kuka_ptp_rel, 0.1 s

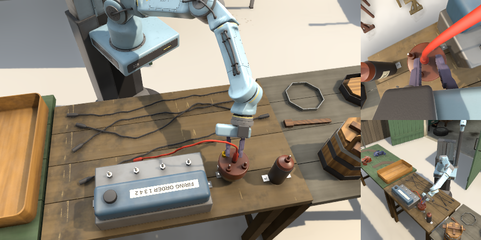R joints -22 68 -50 64 7 32 37, 815 -91 135, 49 -53 -69, -72 -69 1, 28. Torso joints 529. Base. Camera 1018 -512 923, -44 38 -82, 66 76 0

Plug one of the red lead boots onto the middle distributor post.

PTP_REL {A1 -0.88, A2 -0.61, A3 -0.24, A4 1.23, A5 -0.03, A6 -0.28, A7 0.20}
